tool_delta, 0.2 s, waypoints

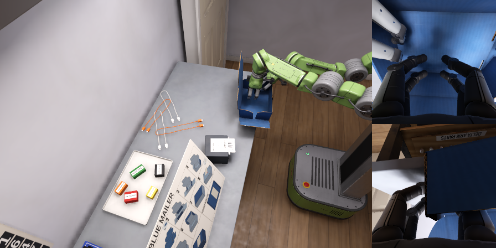R 341 1005 1036, -58 79 18, -37 -6 -93, 3, tips 18 -6 142, 18 13 143, -18 19 144, -18 0 143. L 287 982 942, -4 100 5, -22 4 -98, 27, tips 18 22 146, 18 -21 147, -18 -21 146, -18 21 146. Base. Camera 1036, -7 79 61, 100 9 0

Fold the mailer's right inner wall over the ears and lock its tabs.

R501500501500500500497t500516491i500471484m500466483r500534471 L505512529495502500503t500501500i500498501m500498500r500502500 B500500500
